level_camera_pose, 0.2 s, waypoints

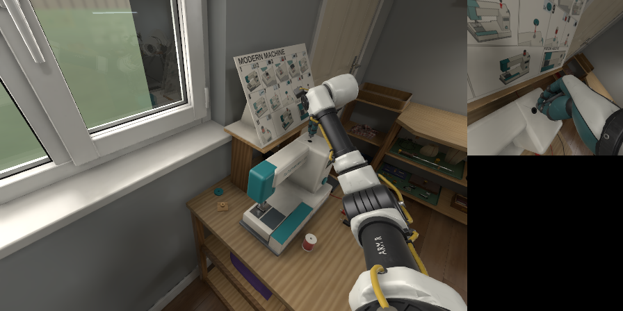R 302 381 660, 1 100 5, 26 -5 97, 0, tips 16 40 124, 24 53 125, 7 50 125, -10 40 64, -22 39 58. Base. Head -33 34. Camera 1415, 2 61 79, 100 -3 0
R575595415501600505526495597000t500500500i500500500m500500500r500500500l500500500 B500500500 E500500

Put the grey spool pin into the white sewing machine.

R575596414500600505526495597000t500502499i500499500m500499500 E501500
